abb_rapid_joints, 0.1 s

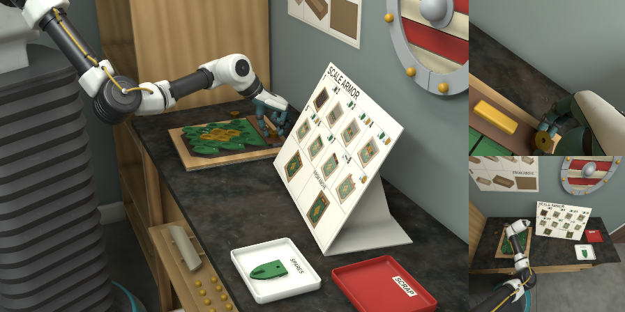R joints 6 39 87 19 -61 31, 467 -521 52, 0 -1 -100, 87 -49 1, 21, tips 14 28 124, 24 64 126, 7 64 125, -10 43 56, -22 42 51. Torso joints 456. Base. Camera -688 -1567 748, 62 65 -44, 71 -71 -4
MoveAbsJ [6.1,38.5,86.6,19.2,-60.6,31.5], vmax, fine, tool0;
g_MoveTo 20.9;
Set_thumb [14.1,27.9,124.1];
Set_index [23.6,63.8,125.6];
Set_middle [6.6,63.8,125.5];
Set_ring [-10.4,42.6,55.9];
Set_little [-22.4,41.8,50.8];
Set_torso [456.1];
Set_base [0.0,0.0,0.0];

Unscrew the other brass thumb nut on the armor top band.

MoveAbsJ [8.8,34.3,84.7,9.0,-66.5,44.2], vmax, fine, tool0;
g_MoveTo 22.7;
Set_thumb [14.1,26.0,124.0];
Set_index [23.6,65.9,125.6];
Set_middle [6.6,65.9,125.5];
Set_ring [-10.6,42.4,56.2];
Set_little [-21.4,41.4,51.0];
Set_base [-0.1,-0.1,0.0];
